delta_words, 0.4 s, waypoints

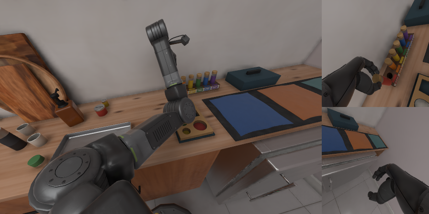R 521 195 -11, 0 100 0, 74 0 67, 42, tips 15 18 124, 23 75 126, 7 75 125, -10 40 66, -22 39 60. L 34 250 571, -1 100 0, -38 -1 -93, 22, tips 15 -27 124, 24 -63 125, 6 -65 125, -10 -43 56, -22 -42 51. Base. Head 43 36. Camera 416, -6 65 75, 100 9 0

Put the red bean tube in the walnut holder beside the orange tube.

R right 0t500500500i500500500m500500500r500500500l500500500 L right 24 down 7 away 23 cw 1 close 15t500487497i499506498m500508497r500500500l500500500 B500500500 E499500
